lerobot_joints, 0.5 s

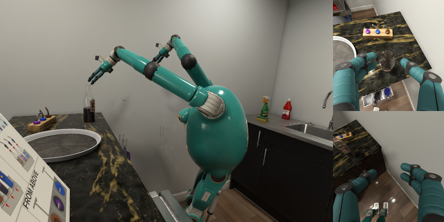R joints 158 -15 101 102 81 95 -144, 439 -240 1390, 68 0 -73, -1 -100 -1, 50, tips 0 -34 146, 12 33 147, -12 33 147. L joints 122 30 -83 39 -101 79 -40, 712 116 1269, 65 16 -74, 25 -97 1, 49, tips 0 34 145, 12 -33 146, -12 -33 147. Torso joints 485. Base. Camera 63 1221 1373, 17 -96 -22, -98 -18 5
{"right_j1.pos": 157.7, "right_j2.pos": -14.8, "right_j3.pos": 101.2, "right_j4.pos": 102.3, "right_j5.pos": 81.2, "right_j6.pos": 94.6, "right_j7.pos": -144.1, "right_grip.pos": 40, "right_thumb_x.pos": 0.0, "right_thumb_y.pos": -34.1, "right_thumb_z.pos": 145.7, "right_index_x.pos": 11.5, "right_index_y.pos": 33.1, "right_index_z.pos": 146.8, "right_middle_x.pos": -11.5, "right_middle_y.pos": 33.1, "right_middle_z.pos": 146.8, "left_j1.pos": 121.6, "left_j2.pos": 30.4, "left_j3.pos": -82.6, "left_j4.pos": 39.3, "left_j5.pos": -101.1, "left_j6.pos": 78.7, "left_j7.pos": -40.2, "left_grip.pos": 39, "left_thumb_x.pos": 0.0, "left_thumb_y.pos": 33.7, "left_thumb_z.pos": 145.4, "left_index_x.pos": 11.5, "left_index_y.pos": -32.8, "left_index_z.pos": 146.3, "left_middle_x.pos": -11.5, "left_middle_y.pos": -33.0, "left_middle_z.pos": 147.1, "t1.pos": 484.5, "forward.pos": 0.0, "left.pos": 0.0, "turn_left.pos": 0.0}

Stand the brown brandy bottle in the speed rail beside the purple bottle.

{"right_j1.pos": 157.7, "right_j2.pos": -14.9, "right_j3.pos": 101.2, "right_j4.pos": 102.3, "right_j5.pos": 81.2, "right_j6.pos": 94.7, "right_j7.pos": -144.1, "right_grip.pos": 40, "right_thumb_x.pos": 0.0, "right_thumb_y.pos": -34.4, "right_thumb_z.pos": 146.0, "right_index_x.pos": 11.5, "right_index_y.pos": 33.5, "right_index_z.pos": 146.9, "right_middle_x.pos": -11.5, "right_middle_y.pos": 33.5, "right_middle_z.pos": 146.9, "left_j1.pos": 117.2, "left_j2.pos": 31.7, "left_j3.pos": -84.8, "left_j4.pos": 44.3, "left_j5.pos": -105.4, "left_j6.pos": 71.8, "left_j7.pos": -35.1, "left_grip.pos": 25, "left_thumb_x.pos": 0.0, "left_thumb_y.pos": 25.6, "left_thumb_z.pos": 144.4, "left_index_x.pos": 11.5, "left_index_y.pos": -25.8, "left_index_z.pos": 145.9, "left_middle_x.pos": -11.5, "left_middle_y.pos": -25.3, "left_middle_z.pos": 146.2, "t1.pos": 484.5, "forward.pos": 0.0, "left.pos": 0.1, "turn_left.pos": 0.0}
